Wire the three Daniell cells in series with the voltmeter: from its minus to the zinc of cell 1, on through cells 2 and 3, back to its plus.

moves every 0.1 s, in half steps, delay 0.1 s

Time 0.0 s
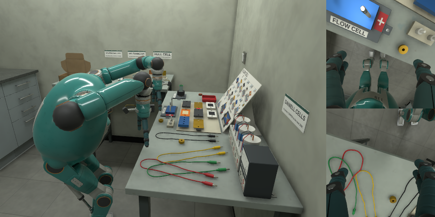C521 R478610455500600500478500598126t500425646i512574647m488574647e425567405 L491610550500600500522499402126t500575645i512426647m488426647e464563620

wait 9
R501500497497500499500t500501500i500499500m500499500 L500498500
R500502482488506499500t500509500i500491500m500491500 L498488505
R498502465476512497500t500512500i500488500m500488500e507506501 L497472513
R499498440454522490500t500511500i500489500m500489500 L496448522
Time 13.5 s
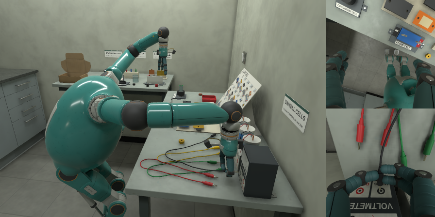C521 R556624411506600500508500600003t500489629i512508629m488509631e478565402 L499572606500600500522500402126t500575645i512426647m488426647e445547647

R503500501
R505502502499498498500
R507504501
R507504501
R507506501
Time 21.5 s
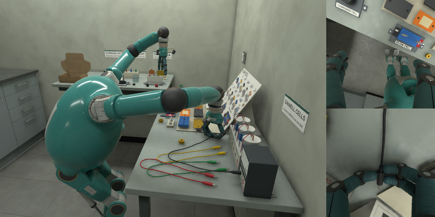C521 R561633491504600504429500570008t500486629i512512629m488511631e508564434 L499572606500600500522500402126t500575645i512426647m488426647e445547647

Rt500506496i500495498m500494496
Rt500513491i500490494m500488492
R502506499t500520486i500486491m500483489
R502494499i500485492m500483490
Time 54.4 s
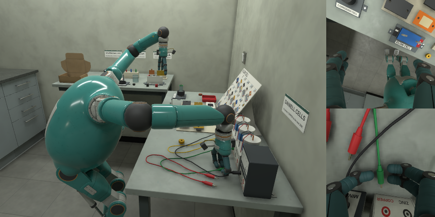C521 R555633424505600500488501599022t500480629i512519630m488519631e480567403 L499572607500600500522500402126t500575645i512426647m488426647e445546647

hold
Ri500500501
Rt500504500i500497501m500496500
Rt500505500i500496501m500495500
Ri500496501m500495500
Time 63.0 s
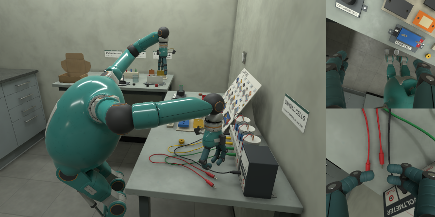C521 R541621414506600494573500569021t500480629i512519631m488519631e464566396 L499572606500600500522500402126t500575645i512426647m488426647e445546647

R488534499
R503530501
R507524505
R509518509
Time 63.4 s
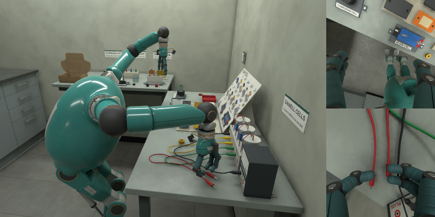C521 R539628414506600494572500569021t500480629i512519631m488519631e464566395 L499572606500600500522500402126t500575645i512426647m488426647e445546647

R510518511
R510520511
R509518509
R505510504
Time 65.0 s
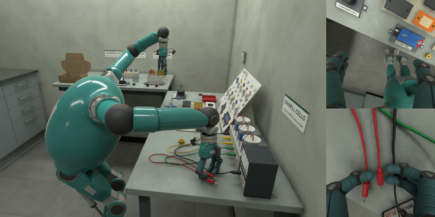C521 R541632417506600494572499569017t500480629i512514630m488514630e467566396 L499572607500600500522500402126t500575645i512426647m488426647e445546647

Rt500500501i500496500m500495500
Rt500500501i500496500m500495500
Ri500496501m500495500
Ri500496501m500495500
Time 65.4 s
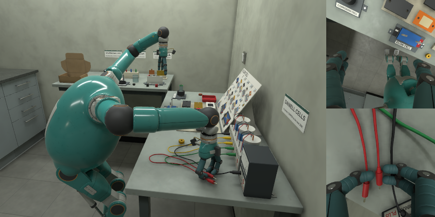C521 R541632417506600494572499569012t500480629i512511630m488509630e467566396 L499572607500600500522500402126t500575645i512426647m488426647e445546647

Ri500496501m500495500
Ri500496500m500495500
Ri500495500m500501500
Rm500501500
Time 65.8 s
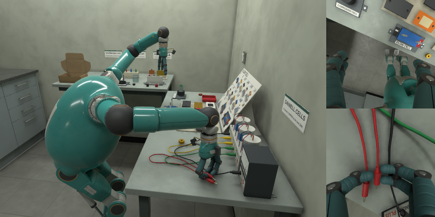C521 R542632417507600494572499569008t500480629i512506630m488505631e467566396 L499572607500600500522500402126t500575645i512426647m488426647e445546647

Ri500496501
Rt500510496i500496497m500494497
Rt500518491i500490493m500487493
Rt500524484i500484488m500481487
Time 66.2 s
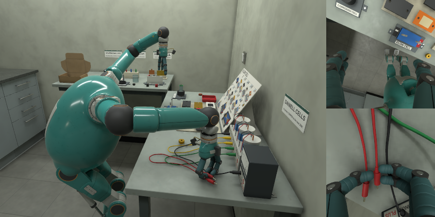C521 R542632417507600494572499569005t500482629i512504630m488505630e467566396 L499572607500600500522500402126t500575645i512426647m488426647e445546647

R497498499t500522486m500482488
R500488500500498500500i500485490
R505468506504484495500t500522486i500484490m500481488
R512448514510466493500t500522485i500483489m500480487
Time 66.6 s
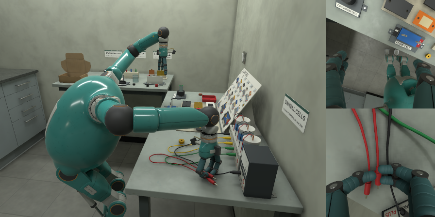C521 R542631417507600495571499571003t500485629i512504630m488505631e466566396 L499572606500600500522500402126t500575645i512426647m488426647e445546647

R518456527515452490500
R527478536517444489500
R533492537520440490500t500523484i500482488m500479486
R535498538521440494500
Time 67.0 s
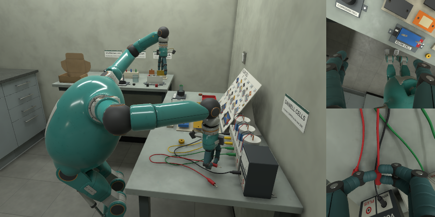C521 R546623424513599511539485591002t500485629i512504630m488505632e468566397 L499572606500600500522500402126t500575645i512426647m488426647e445546647

R545506531518452495500
R556512521512468496500e557498527
R546510510506482499500e547494526
R528502502
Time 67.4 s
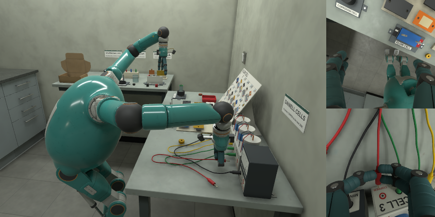C521 R557624430510596526508473596002t500485630i512504631m488505632e478565402 L499572606500600500522500402126t500575645i512426647m488426647e445546647

R512502496
R504500498
hold
hold
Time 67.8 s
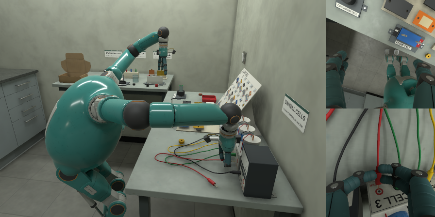C521 R559624430510596527507472596002t500485630i512504631m488505632e480565403 L499572606500600500522500402126t500575645i512426647m488426647e445546647

hold
R502500499
R504500500499502498500
R507500501
R507500501499502498500
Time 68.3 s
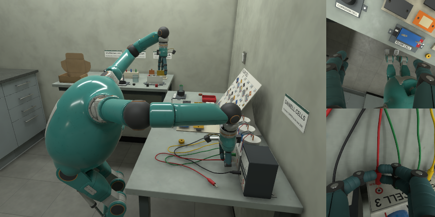C521 R560624430511596526508473596002t500485630i512504631m488505632e480565403 L499572606500600500522500402126t500575645i512426647m488426647e445546647

R508504503499502498500
R509506500
R510504497
R513500498t500523483i500481487m500478485
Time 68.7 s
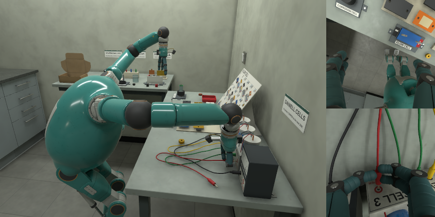C521 R562625430512596526509473596002t500485630i512504631m488505632e481565404 L498572606500600500522500402126t500575645i512426647m488426647e445546647

R514500497
R513502498
R515500499
R517500498
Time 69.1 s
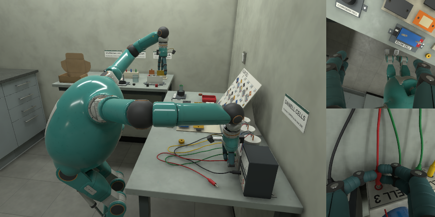C521 R564625430512596526509473596002t500485630i512503631m488505632e483565405 L498572606500600500522500402126t500575645i512426647m488426647e445546647

R517500498
R520500499
R522500500
R526498498
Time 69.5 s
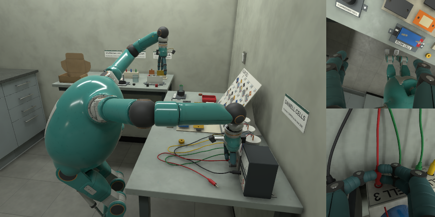C521 R564625430511596526509473596002t500485630i512503631m488505632e484565406 L498571606500600500522500402126t500575645i512426647m488426647e445546647

R529498499
R527500500
R530500501
R533498499
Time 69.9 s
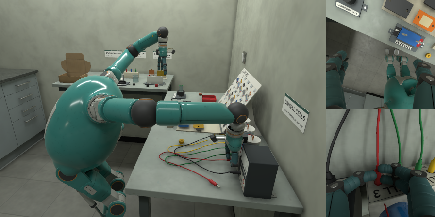C521 R566624430510596526509473596002t500485630i512503631m488505632e486565407 L498571606500600500522500402126t500575645i512426647m488426647e445546647

R506504499500500500500
R504504500501500497500
R507504501
hold
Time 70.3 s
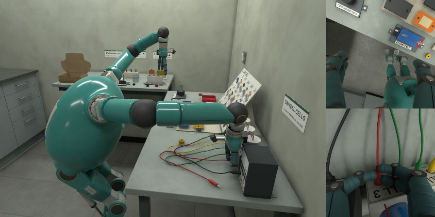C521 R565624430511596526509473596002t500485630i512503631m488505632e485565406 L499572606500600500522500402126t500575645i512426647m488426647e445546647

hold
hold
R508502503501498497500t500524483m500479485
R508500503t500518488i500489491m500486489
Rt500506496i500504497m500502496
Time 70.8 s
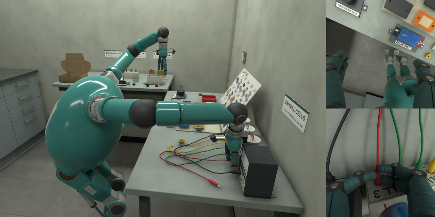C521 R565624430512596526509473596002t500485630i512503631m488505632e485565406 L498572606500600500522500402126t500575645i512426647m488426647e445546647

R507498501t500496500i500514499m500513498
R508496503t500495501i500515500m500514499
R506494504t500494501i500515501m500513500
R501490502t500496500i500507501m500506500
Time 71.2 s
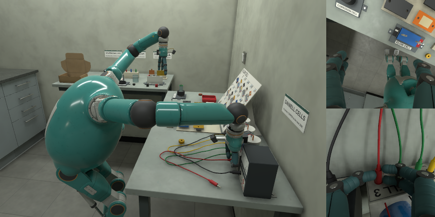C521 R566624430512596526508473596017t500481630i512515630m488516630e485565406 L499572606500600500522500402126t500575645i512426647m488426647e445546647

R495484498498502501500t500497499i500502500
R477474482496510502500t500500499i500499500m500499500
R463468467496520500500
R454480458490536503500t500502500i500499500
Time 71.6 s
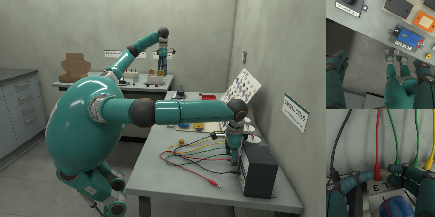C521 R563619427513596524513474596023t500479630i512520631m488519630e480564403 L499572607500600500522500402126t500575645i512426647m488426647e445546647

R452494455487550505500
R458502457486556507500
R461502459487556509500
R463502458487558509500
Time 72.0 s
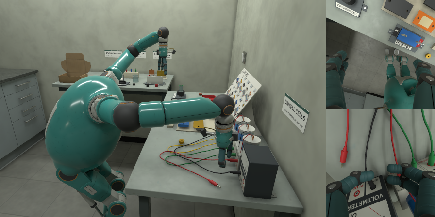C521 R554618417515598509549485586021t500480630i512519631m488518630e470565398 L499572606500600500522500402126t500575645i512426647m488426647e445546647

R459504456488558511500
R458504454488552513500
R461504455492544511500
R470504468495528507500
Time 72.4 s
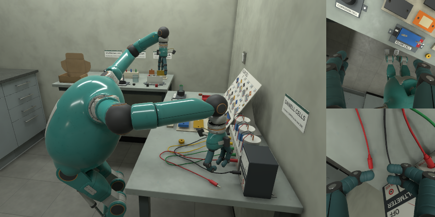C521 R545618407508600494580497560021t500480630i512519631m488518630e466566396 L499572606500600500522500402126t500575645i512426647m488426647e445546647

R482502482497512504500
R494500492
hold
hold
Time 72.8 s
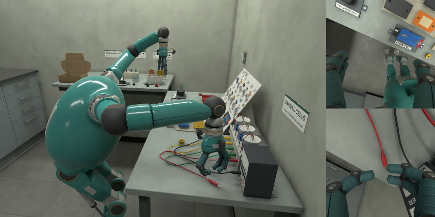C521 R541619403505600492585500552021t500480630i512519631m488518630e465566396 L499572606500600500522500402126t500575645i512426647m488426647e445546647

hold
R500510504500496500500
R500520509500492500500
R502532513500484500500
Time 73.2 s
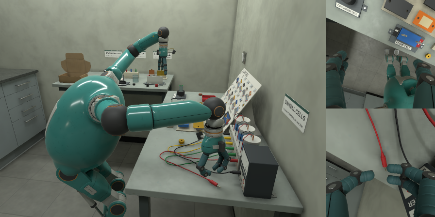C521 R541621404505600492584500555021t500480630i512519631m488518630e465566396 L499572606500600500522500402126t500575645i512426647m488426647e445546647

R502542513500478500500
R502548508500480500500
R500548504500484500500
R501536502
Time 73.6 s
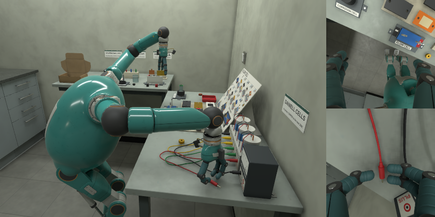C521 R542631406506600493575500566021t500480630i512519631m488518630e465567395 L499572606500600500522500402126t500575645i512426647m488426647e445546647

R501520502502498499500
hold
R499508498
Ri500501502
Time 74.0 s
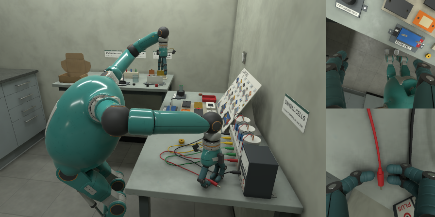C521 R542633406507600494574499567020t500481629i512518629m488518630e465567395 L499572607500600500522500402126t500575645i512426647m488426647e445546647

Rt500499501
Rt500502501i500498502m500496500
Rt500504501i500497502
Ri500496501m500495500
Rt500503500i500496501m500495500
Rt500503500i500496501m500495500
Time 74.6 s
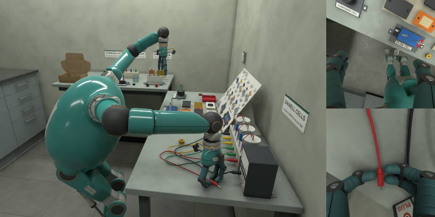C521 R542633406507600494574499567012t500485629i512514629m488514630e465567395 L499572607500600500522500402126t500575645i512426647m488426647e445546647

Rt500502501m500495501
Rt500498501i500497502m500500501
Ri500497502m500501500
Ri500497502
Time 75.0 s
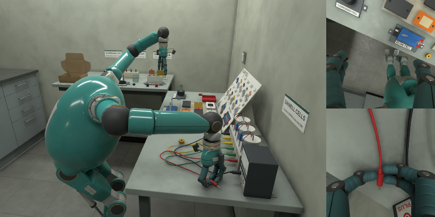C521 R542633406507600494574499567009t500485629i512510629m488511631e465567395 L499572607500600500522500402126t500575645i512426647m488426647e445546647

Ri500496502
hold
Rt500504499i500499500m500497498
Rt500512494i500493496m500490495
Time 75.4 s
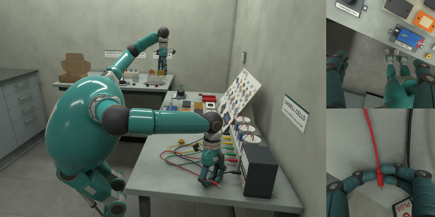C521 R542633407507600494574499567008t500484629i512507629m488512631e465567396 L499572607500600500522500402126t500575645i512426647m488426647e445546647

Rt500519488i500488492m500484490
R498504496t500520486i500485491m500483489
R498496496t500519487m500483490
R498484496500496500500
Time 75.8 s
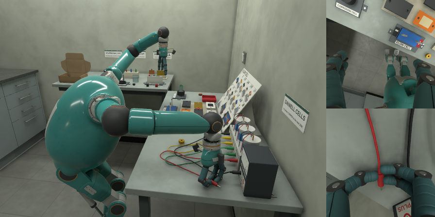C521 R542633406506600494574499567003t500488628i512507629m488510629e465567395 L499572606500600500522500402126t500575645i512426647m488426647e445546647

R501466497504480495500t500519487i500484491m500482490
R503456496509464491500
R505462493513450491500e480508492
R512474487518440491500t500520485i500483489m500481488
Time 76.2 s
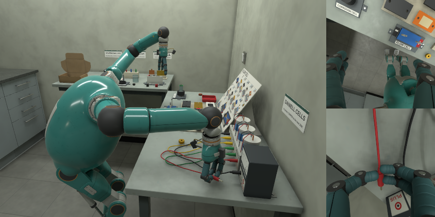C521 R542625405512599503555491583003t500488628i512507629m488510630e461567394 L499572606500600500522500402126t500575645i512426647m488426647e445546647

R520486481520438490500
R525496478519440493500
R537504481516450496500
R546510485510464497500
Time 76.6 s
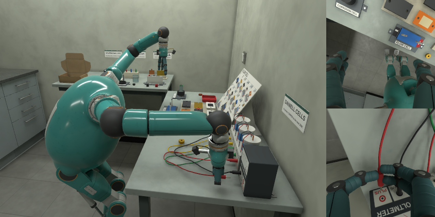C521 R548623402512597523514475596003t500488628i512506629m488510630e467567396 L499572606500600500522500402126t500575645i512426647m488426647e445546647

R539510489504480498500
R526504494502494499500
hold
R503500501
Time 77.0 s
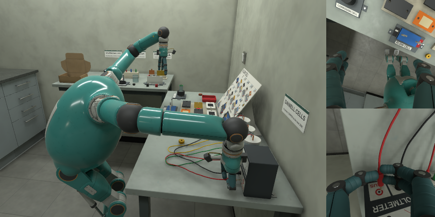C521 R554624401510596527506473596003t500488628i512506629m488510630e475566400 L499572606500600500522500402126t500575645i512426647m488426647e445546647

hold
hold
hold
R502500499499504503500
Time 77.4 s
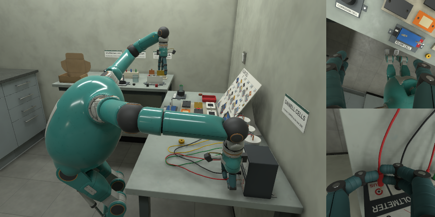C521 R555624401510596526506473596003t500488628i512506629m488510630e475566400 L499572606500600500522500402126t500575645i512426647m488426647e445546647

R505502497499508503500
R505504497501510502500
R505504497502510504500
R506504499
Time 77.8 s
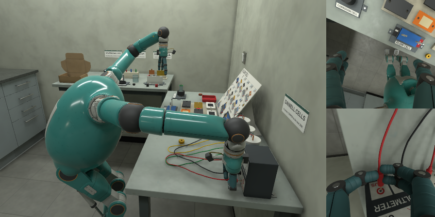C521 R556625400510596526513473595003t500488628i512506629m488510630e477567401 L499572606500600500522500402126t500575645i512426647m488426647e445546647

R509506500
R509504500
R511500499
R514500497
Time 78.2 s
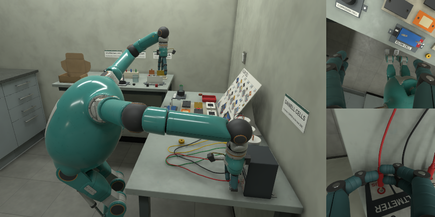C521 R557625400510596526514473595002t500488628i512506629m488510630e479567402 L499572607500600500522500402126t500575645i512426647m488426647e445546647

R513500498
R514500497
R513500500
R515500499
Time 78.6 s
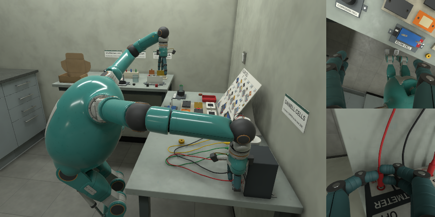C521 R559625400509596526514473595002t500488629i512506629m488510630e482567403 L498572606500600500522500402126t500575645i512426647m488426647e445546647

R518500500
R521498501
R521500501
R521498503
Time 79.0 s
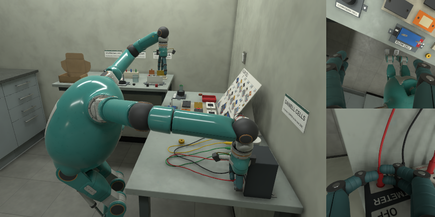C521 R560625400509596526514473595002t500488629i512506629m488509630e484567405 L498572606500600500522500402126t500575645i512426647m488426647e445546647

R526498502
R529498503
R533498503
R536498504
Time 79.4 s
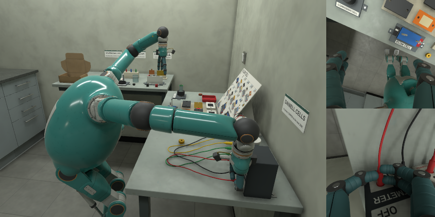C521 R561625400508596526515473595003t500488629i512506630m488509630e486568406 L498571606500600500522500402126t500575645i512426647m488426647e445546647

R504504500500500500500
R504504500501500497500
R505504502500500500500
hold
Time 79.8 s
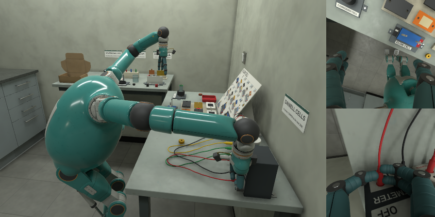C521 R561625400509596526515473595002t500488629i512506630m488509630e484567405 L499572607500600500522500402126t500575645i512426647m488426647e445546647

hold
hold
R508500503501500497500t500521485i500483489
Rt500513491i500491495m500490494
R508498503t500494502i500511504m500508503
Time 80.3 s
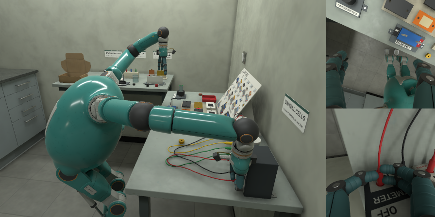C521 R561625400510596526515473595002t500488629i512506630m488509630e483567405 L498572606500600500522500402126t500575645i512426647m488426647e445546647

Rt500478506i500521506m500522506
R506498504t500474506i500529506m500524506
R504496503t500476504i500525503m500523503
R501488502t500490501i500514501m500518501
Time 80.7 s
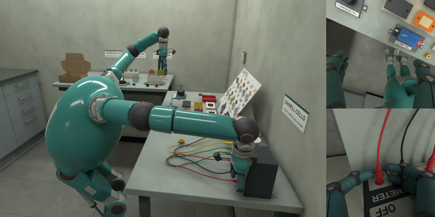C521 R562624400510596526514473595042t500468634i512527636m488527636e484567405 L499572606500600500522500402126t500575645i512426647m488426647e445546647

R498480501i500505500m500514499
R492456502498500501500t500501500
R483434502496500500500m500503500
R462426506489500501500m500496500
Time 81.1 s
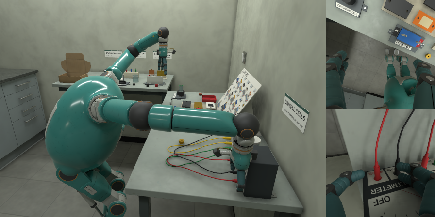C521 R561617400510596525514474595060t500462635i512536636m488542635e482565404 L499572606500600500522500402126t500575645i512426647m488426647e445546647

R443428511482500500500m500494501
R429436514478498500500
R420444514476498501500
R420450514479498499500m500498500
